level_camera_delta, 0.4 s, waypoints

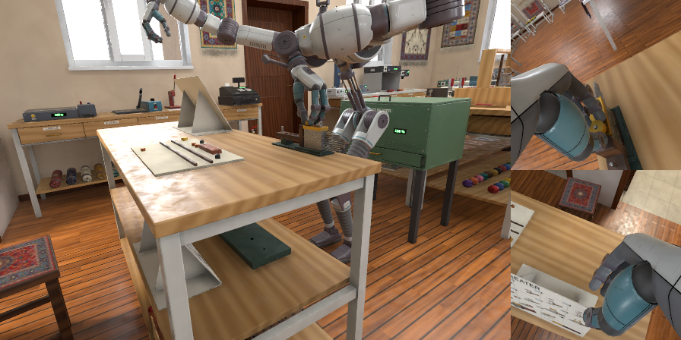R -463 -264 1610, 55 83 4, -73 50 -46, 30, tips 21 33 153, 30 83 154, 6 83 154. L 164 110 910, -1 100 -1, -61 0 79, 14, tips 23 -42 152, 34 -78 154, 8 -75 153. Camera 1034, -1 29 96, 100 4 0

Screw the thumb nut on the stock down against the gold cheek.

R501499500500500500499t500500500i500500500m500500500 L503499499500602502486t501476491i498515495m501509497
